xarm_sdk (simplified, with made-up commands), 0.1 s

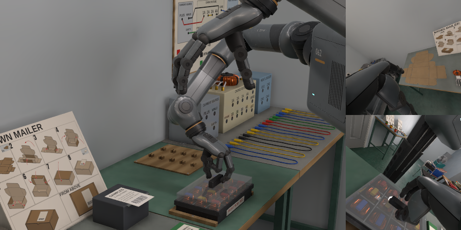R 339 -241 94, -3 2 -100, -78 62 4, 34, tips 16 21 124, 26 71 125, 6 72 125, -13 40 61. L 493 352 503, 0 0 -100, -100 0 0, 96, tips 17 13 122, 29 -106 123, 6 -107 125, -18 -107 121. Base. Camera 690 1203 687, -14 -95 -27, -99 14 1
right.set_servo_cartesian([339.1, -241.4, 93.8, 177.9, 0.2, -128.5])
right.set_gripper_position(301)
right.move_thumb(16.2, 21.1, 123.6)
right.move_index(25.7, 71.3, 124.8)
right.move_middle(5.6, 71.9, 124.7)
right.move_ring(-13.2, 40.4, 60.7)
left.set_servo_cartesian([493.4, 352.0, 503.1, 180.0, 0.0, -90.0])
left.set_gripper_position(850)
left.move_thumb(16.8, 12.7, 122.0)
left.move_index(29.1, -106.0, 123.5)
left.move_middle(5.6, -106.9, 124.6)
left.move_ring(-18.0, -107.0, 121.0)
base.move(0.0, 0.0, 0.0)

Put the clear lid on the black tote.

right.set_servo_cartesian([332.3, -241.4, 130.8, 177.9, 0.2, -128.5])
right.set_gripper_position(448)
right.move_thumb(17.2, 13.0, 123.5)
right.move_index(26.1, 80.2, 124.7)
right.move_middle(5.6, 80.1, 124.6)
right.move_ring(-13.3, 39.8, 65.6)
left.set_servo_cartesian([493.4, 351.9, 503.1, 180.0, 0.0, -90.0])
base.move(-0.1, -0.1, 0.0)
